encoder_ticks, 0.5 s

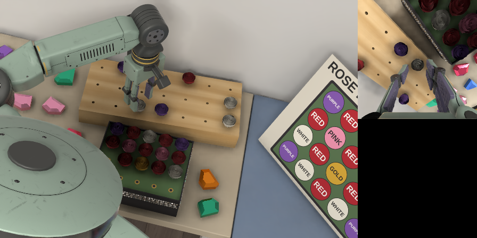R joints -73 106 79 103 72 97 75, 676 154 108, 0 0 -100, -95 31 0, 42. Torso joints 534. Base. Camera -137 -300 1261, 56 23 -79, 54 -83 13
1215,3254,2941,3224,2862,3151,2905,42,534,0,0,2048

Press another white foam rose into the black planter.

1213,3244,2952,3235,2875,3140,2901,42,534,0,0,2048
